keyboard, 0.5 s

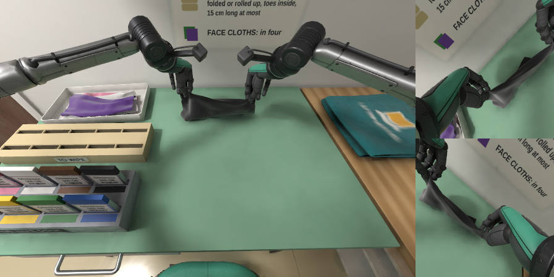R 135 319 432, -6 100 0, -15 -1 99, 0, tips 15 44 123, 20 57 126, 3 56 125, -12 50 122, -28 52 109. L -70 319 459, 4 100 0, -25 1 -97, 0, tips 15 -43 122, 23 -56 125, 4 -54 124, -13 -51 122, -28 -53 110. Base. Head 0 38. Camera 1217, 0 77 64, 100 0 0

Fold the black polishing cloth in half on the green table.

R> d1 f1 s1 L> s1
